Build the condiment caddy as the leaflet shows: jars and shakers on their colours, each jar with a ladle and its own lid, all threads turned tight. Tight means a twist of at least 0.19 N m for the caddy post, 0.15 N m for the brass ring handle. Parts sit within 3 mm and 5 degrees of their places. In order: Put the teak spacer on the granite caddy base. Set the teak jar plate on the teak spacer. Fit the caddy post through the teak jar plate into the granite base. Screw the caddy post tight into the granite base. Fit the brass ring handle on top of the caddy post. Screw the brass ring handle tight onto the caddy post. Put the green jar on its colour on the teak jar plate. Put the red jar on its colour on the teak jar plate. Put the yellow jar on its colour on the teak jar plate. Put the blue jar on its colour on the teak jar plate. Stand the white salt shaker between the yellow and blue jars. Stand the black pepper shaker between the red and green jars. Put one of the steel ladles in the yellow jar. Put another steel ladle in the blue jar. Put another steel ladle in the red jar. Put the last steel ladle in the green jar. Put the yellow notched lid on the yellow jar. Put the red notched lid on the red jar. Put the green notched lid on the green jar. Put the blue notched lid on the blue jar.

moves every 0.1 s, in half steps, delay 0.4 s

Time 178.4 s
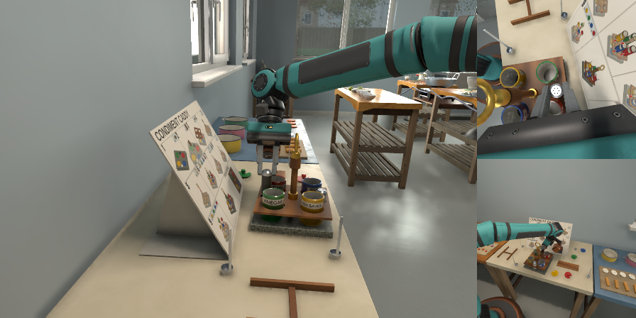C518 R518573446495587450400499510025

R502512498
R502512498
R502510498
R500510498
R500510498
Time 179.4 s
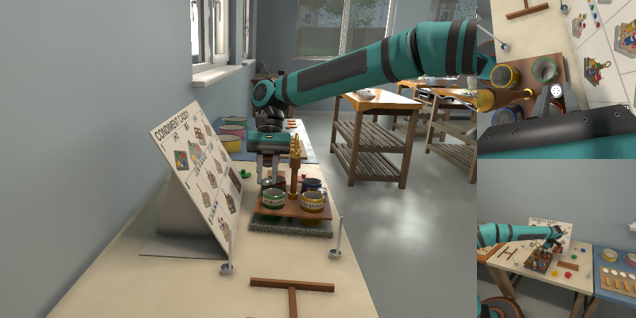C518 R518579446495587450400499510025

R502508498
hold
hold
R502500498
hold
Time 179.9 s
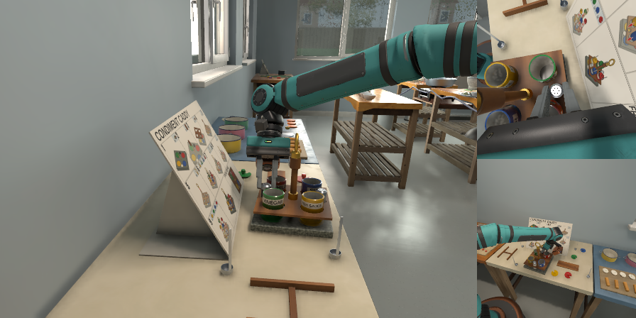C518 R518582446495587450400499510025

hold
R502500498500500500510
R502500498500500500505
hold
hold
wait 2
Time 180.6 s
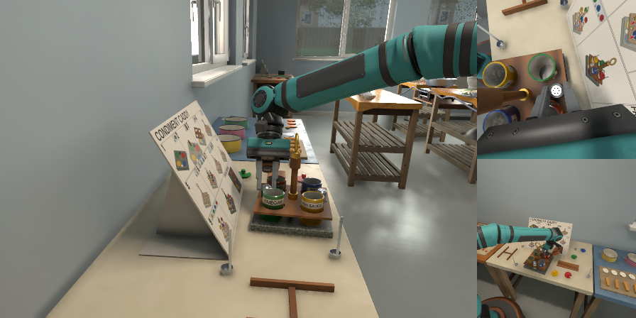C518 R518583446495587450400499510026

R502480498
R500464496
R495452488502498500500
R486452477504498500494
R469450453508502499500
R453448428512506499500
R440446397512514499500
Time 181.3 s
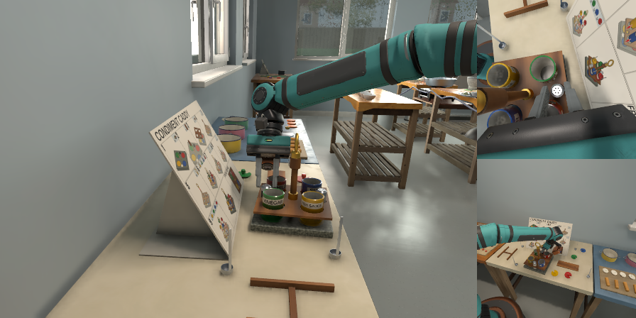C518 R518580446495587450400499510030

R437448378512524499500
R439456362510540499500
R446468353510554498500
R457482350508566498500
R467496353506572498500
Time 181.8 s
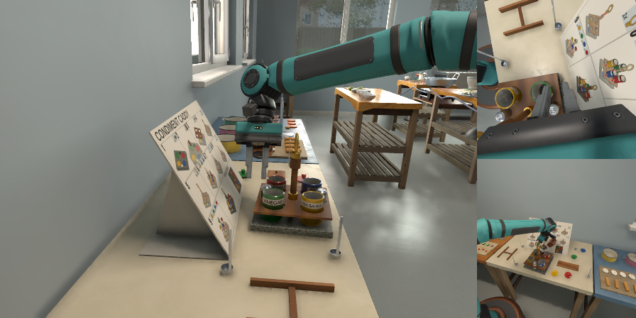C518 R510569433494590457401500514024

R477506369504570498500
R484514385503566498500
R491518406503554498500
R493520427502544499500
R497520449501530499500
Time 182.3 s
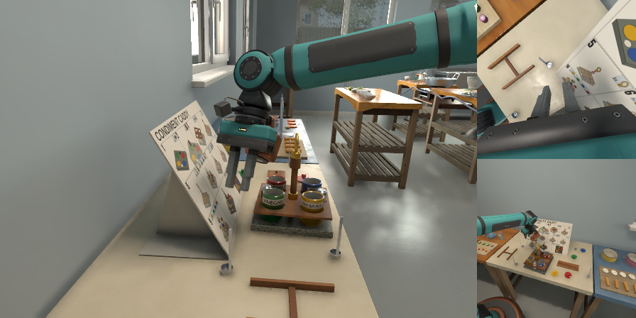C518 R499565402480593469415500553024

R498518469501520498500
R501510483
R502504494500504500500
hold
R503498500
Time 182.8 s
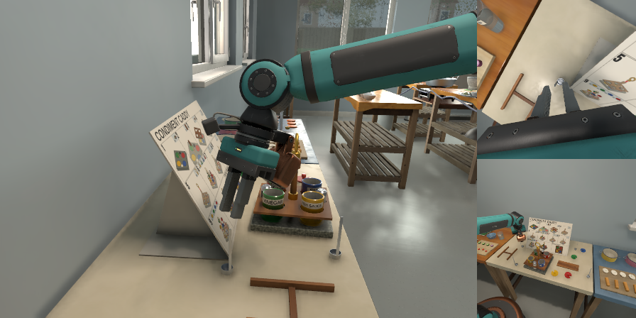C518 R497569385473594479439500579024

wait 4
R502500501
hold
hold
hold
R502512501500498500500
R502526501500496500500
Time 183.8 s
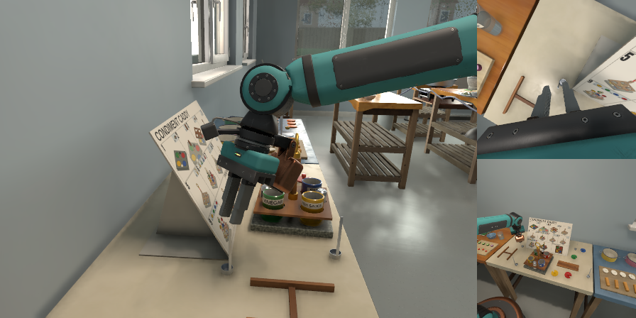C518 R497570384472594480441500581024

R502546501
R502552501500496500500
R503548500
R503536500
R503518500
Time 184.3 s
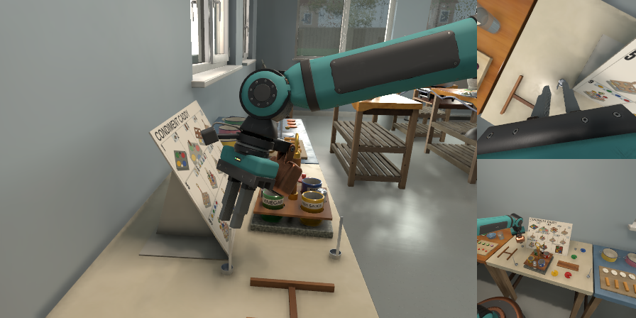C518 R497573384473594480440500580024

hold
hold
R500498500500500500476
hold
hold
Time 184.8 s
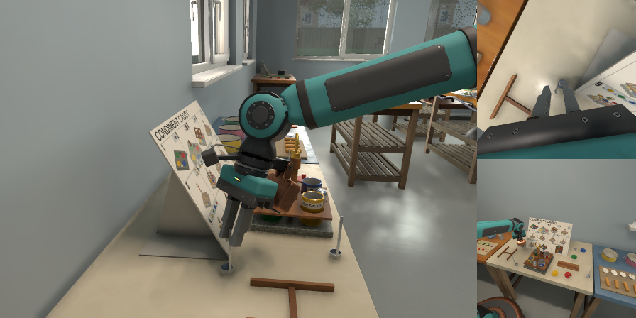C518 R497582384473594479439500579024

hold
R503498500
hold
hold
R506488502
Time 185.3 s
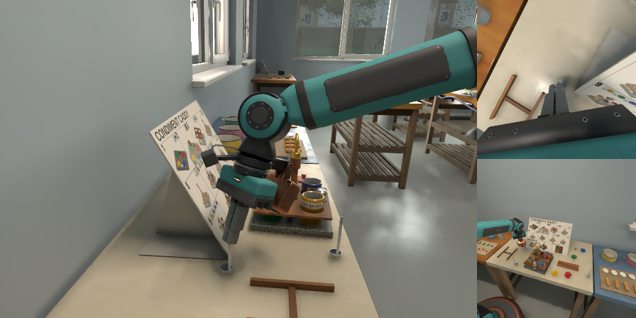C518 R497582384473594479439500579001

R515476507
R534460518
R554450532
R575436550500502500500
R589424564500504500500
R597416580500506500500
R599416591500506500500
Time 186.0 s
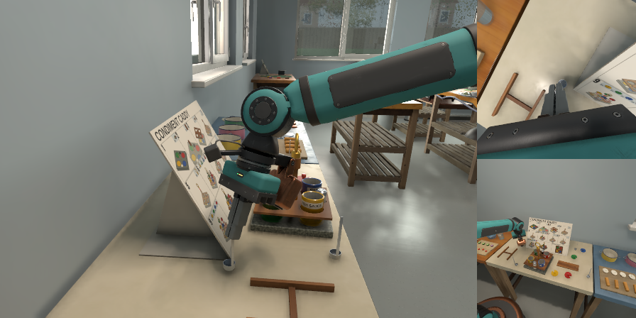C518 R498580385473594479439500579001

R600426600500506500500
R602438604
R606458603
R605474597
R596488583
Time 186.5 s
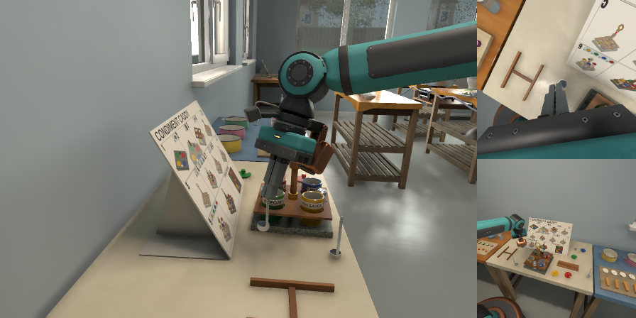C518 R517564399472594480441500581001

R582498568501498498500
R561504548
R541508532
hold
R510502507
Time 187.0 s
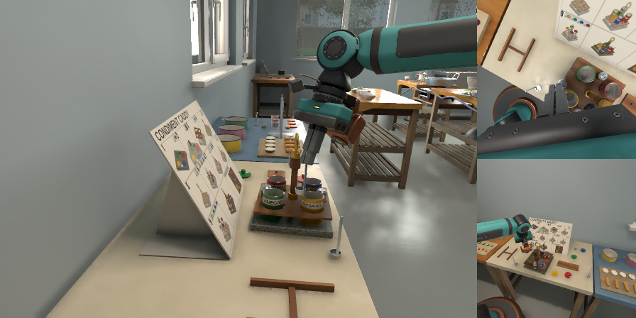C518 R538555420471594480442500582001

hold
hold
hold
R501512498
R501530498
